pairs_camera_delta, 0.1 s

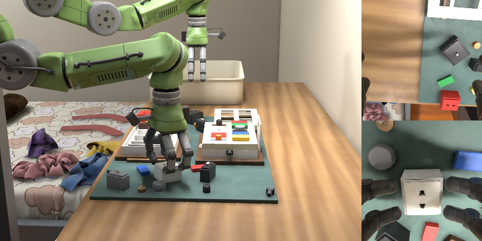R -29 106 1100, 1 96 27, -45 -23 86, 48, tips 18 -32 130, 18 32 131, -18 32 131, -18 -32 131. L 53 -150 1584, 1 96 27, -5 27 -96, 126, tips 18 74 147, 18 -74 147, -18 -74 147, -18 74 147. Base. Camera 430, -2 -96 -27

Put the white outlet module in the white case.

R: grip=-6 thumb thumb_x=+0 thumb_y=+5 thumb_z=+0 index index_x=+0 index_y=-5 index_z=+0 middle middle_x=+0 middle_y=-5 middle_z=+0 ring ring_x=+0 ring_y=+6 ring_z=+0 | L: position x=+0 y=+0 z=+0 | base forward=+0 left=+0 turn_left=+0.0
